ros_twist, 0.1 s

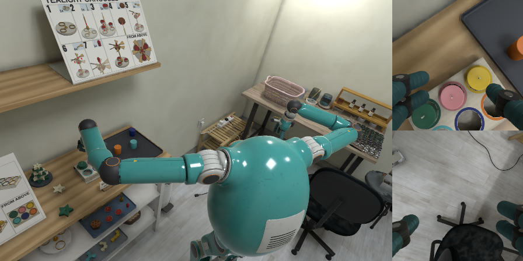R 306 -368 997, 14 -9 -99, 85 -51 16, 84, tips 0 -51 145, 12 50 146, -12 50 146. L 477 618 911, 44 -4 -90, -16 -99 -3, 61, tips 0 40 145, 12 -38 146, -12 -39 146. Base. Camera -515 613 1807, 70 -38 -60, -35 -92 17

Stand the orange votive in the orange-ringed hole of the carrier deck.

right_twist: {linear: {x: 0.000, y: 0.000, z: 0.000}, angular: {x: 0.00, y: 0.00, z: 0.00}}
right_gripper: {position: 0.083}
right_thumb: {thumb_x: 0.000, thumb_y: 0.000, thumb_z: 0.000}
right_index: {index_x: 0.000, index_y: 0.000, index_z: 0.000}
right_middle: {middle_x: 0.000, middle_y: 0.000, middle_z: 0.000}
left_twist: {linear: {x: 0.100, y: -0.193, z: 0.027}, angular: {x: 0.06, y: 0.01, z: -0.27}}
left_gripper: {position: 0.062}
left_thumb: {thumb_x: 0.000, thumb_y: 0.000, thumb_z: 0.000}
left_index: {index_x: 0.000, index_y: 0.000, index_z: 0.000}
left_middle: {middle_x: 0.000, middle_y: 0.000, middle_z: 0.000}
cmd_vel: {linear: {x: 0.000, y: 0.000}, angular: {z: 0.00}}
